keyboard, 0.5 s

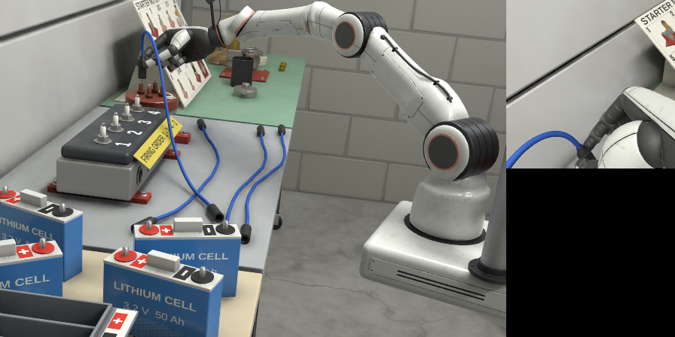R -260 380 1854, -70 51 -49, -55 5 83, 6, tips 22 48 177, 22 85 179, 10 65 88, -15 61 79, -32 60 72. Base. Camera 592, 3 34 94, 100 -9 0

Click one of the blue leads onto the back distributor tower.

> a1 f15 s3 x6
